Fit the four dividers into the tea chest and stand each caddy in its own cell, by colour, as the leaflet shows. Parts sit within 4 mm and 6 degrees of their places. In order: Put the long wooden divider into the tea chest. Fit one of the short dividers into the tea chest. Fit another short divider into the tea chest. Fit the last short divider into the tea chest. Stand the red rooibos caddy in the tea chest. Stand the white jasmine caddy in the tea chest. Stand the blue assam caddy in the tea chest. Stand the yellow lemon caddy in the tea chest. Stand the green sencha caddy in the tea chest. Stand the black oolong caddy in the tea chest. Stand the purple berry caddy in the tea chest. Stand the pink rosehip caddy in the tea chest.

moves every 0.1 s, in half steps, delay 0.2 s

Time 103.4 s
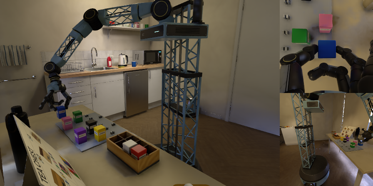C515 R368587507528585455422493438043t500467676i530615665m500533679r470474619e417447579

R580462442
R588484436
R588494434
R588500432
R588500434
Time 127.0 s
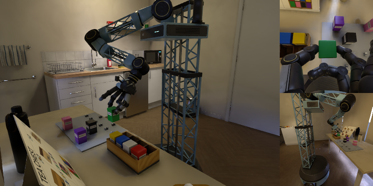C515 R466577460446576464438493578042t500469676i530615665m500534680r470474619e421484560

R566502450e512508378
R564500452e520518392
R564500454e524510392
R564500454e530508392
R564500452e534512400
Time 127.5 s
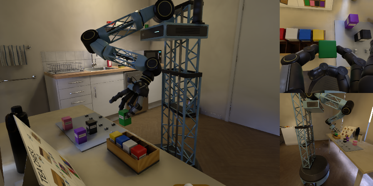C515 R483577447446576464438494578042t500469676i530615665m500534680r470474619e424487530

R566500452e538506396
R566500452e542498394
R566498450e546498398
R568500450e550498402
R568500452e554492402
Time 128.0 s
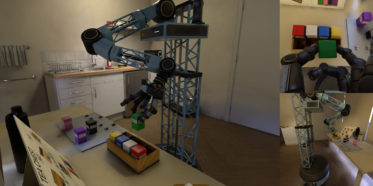C515 R500577435446576464438493578042t500469676i530615665m500534680r470474619e433489503

R566500452e556490408
R564502454e558492416
R556506458e556486422
R542510470e544482438
R526512482e530484458
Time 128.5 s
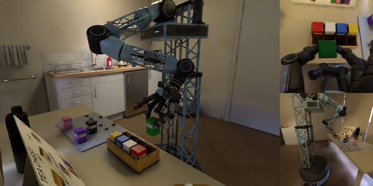C515 R517577422446576464438493578042t500469676i530615665m500534680r470474619e447488479

R510510494
R502504498
R500502500
hold
hold
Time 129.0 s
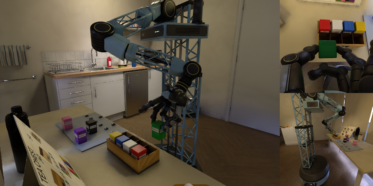C515 R522580419447576464438494578042t500469676i530615665m500534680r470474619e454485469

hold
R492500492500500504500
R482502480500500508500
R470504464502502514500
R462508456502502518500
R462514458502502518500
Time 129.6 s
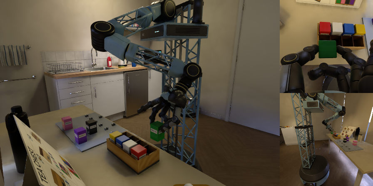C515 R520580416444574464438491578042t500469676i530615665m500534680r470474619e455484468

R470520468502500516500
R482522480502500510500
R492522492
R498518498
R500514502
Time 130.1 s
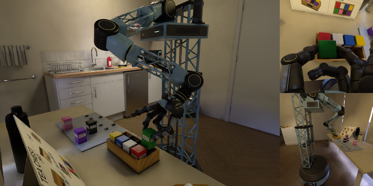C515 R512585407434567466441482579042t500469676i530615665m500534680r470474619e460483462

R506510500
R508510500
R504512500498500494500
R494516502498500490500
R486524502498500484500
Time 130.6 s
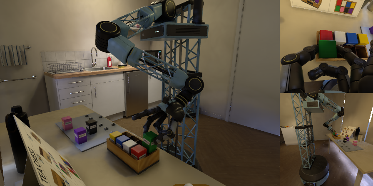C515 R513588407434567466441482579042t500469676i530615665m500534680r470474619e462485462

R484532502500500480500
R488536502500500482500
R492534502500500488500e488498512
R496524502e500486492
R498512500e504480484
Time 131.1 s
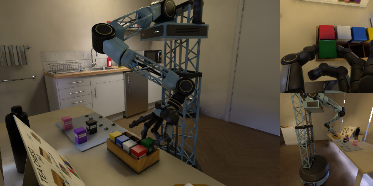C515 R510596407444575466439491579042t500469676i530615665m500534680r470474619e455487469

R500504500e504488488
hold
hold
hold
Rt500485500m500507500
Rm500510500
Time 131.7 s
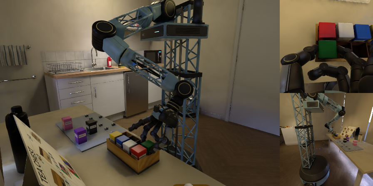C515 R510599407445576465439492579042t500469676i530615665m500535680r470474619e456484467

Rt500485499m500510500
Rt500491499m500504499
Rt500499500m500499499
Rt500503500m500497499
hold
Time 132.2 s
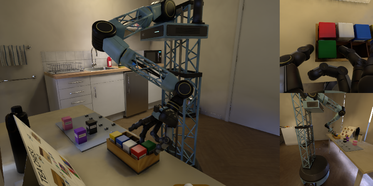C515 R510599407445576466439492579067t500453675i530615665m500543679r470474619e456484467

Rt500503500
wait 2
R500486500
R498466502
R486444512
R470434524
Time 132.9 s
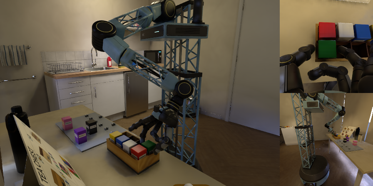C515 R510598407445576466439492579061t500457676i530615665m500541678r470474619e456484467

R446446542
R428470558500500500500
R416490568
R414498570498500500500
R414504570e440472578
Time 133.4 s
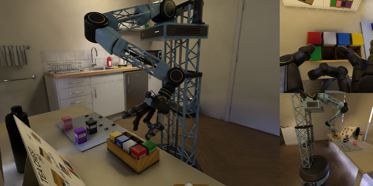C515 R500585416445576465439492579061t500457676i530615665m500541678r470474619e444473474

R414506570e444472580
R414506570
R416506570
R416506570
R416506570
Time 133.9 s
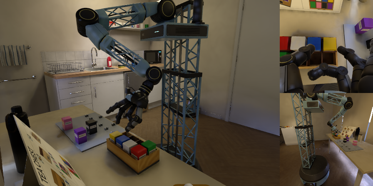C515 R477586433446576464438493578061t500457676i530615665m500541678r470474619e429464494

R414506570500500498500
R414506568
R414504568
R418506568
R418506568500498500500
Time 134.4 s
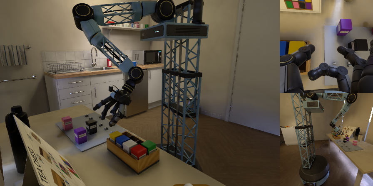C515 R455588451446576464438493578061t500457676i530615665m500541678r470474619e419453514

R420504566
R430504556
R444502544
R462502532
R476500520
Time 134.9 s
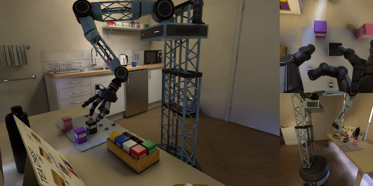C515 R434589468446576463438493578061t500457676i530615665m500541678r470474619e414444533

R490500510
hold
R500500500
hold
R500502500
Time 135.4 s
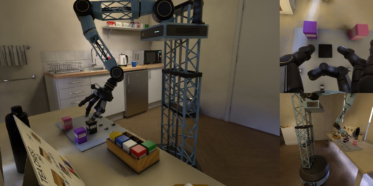C515 R428589473446576464438493578061t500457676i530615665m500541678r470474619e414441538

R500516500
R500530498
R500542498
R500546498498500498500
R500538500
R500528500
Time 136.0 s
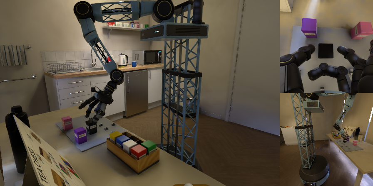C515 R428595473446576464438493578061t500457676i530615665m500541678r470474619e414446538

R500514500
hold
hold
Rt500510500m500490500
hold
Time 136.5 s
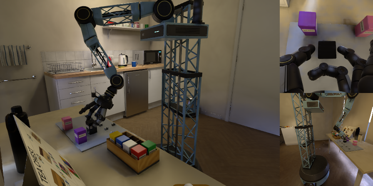C515 R428601472447576463438494578061t500457676i530615665m500541678r470474619e414452538

Rm500490500
Rm500493499
Rt500506500m500491499
Rt500508500m500488498
Rt500510499m500487497
Rt500512498
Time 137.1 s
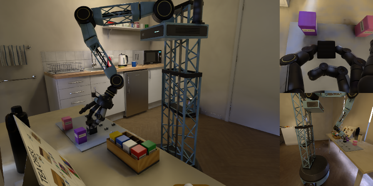C515 R428601473447576463437494578043t500465677i530615665m500532679r470474619e414452538

Rt500513497
Rt500514496
hold
hold
R500484500
R500466500
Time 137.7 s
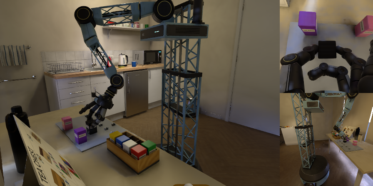C515 R428601473447576463437494578042t500468676i530615665m500534679r470474619e414452538

R500438500
R506416498
R526408488
R548418478
R572440466
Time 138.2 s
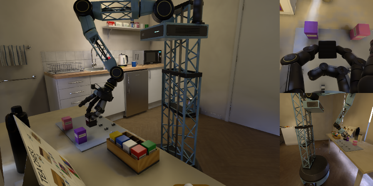C515 R429587472447576463438495578042t500468676i530615665m500534679r470474619e414441539

R590466458502500502500
R598486454
R602496454
R600500456
R602502456
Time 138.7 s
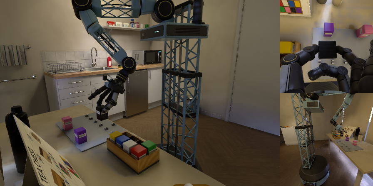C515 R450576463447576463437494578042t500468676i530615665m500534679r470474619e415438526

R600502454
R600502454
R600500454
R600500456e548572422
R596500456
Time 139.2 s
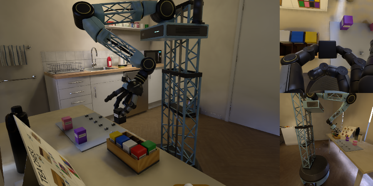C515 R476576451447576464438494578042t500468676i530615665m500534679r470474619e422454505

R592502460
R578506466
R562510474
R538512484
R520512492
